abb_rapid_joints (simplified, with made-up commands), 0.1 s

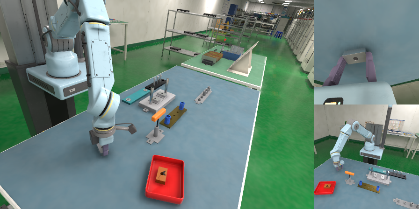R joints 15 55 -10 94 5 37 73, 574 -204 21, 0 -1 -100, 90 -43 0, 50. Torso joints 575. Base. Camera 901 -495 486, -40 76 -52, 84 53 13
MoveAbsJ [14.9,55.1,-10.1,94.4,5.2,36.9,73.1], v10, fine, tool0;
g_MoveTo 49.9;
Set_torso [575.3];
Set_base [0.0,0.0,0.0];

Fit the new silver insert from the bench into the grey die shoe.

MoveAbsJ [14.8,55.0,-10.1,94.5,5.2,36.8,73.1], v10, fine, tool0;
g_MoveTo 12.1;
Set_base [0.0,0.1,0.0];
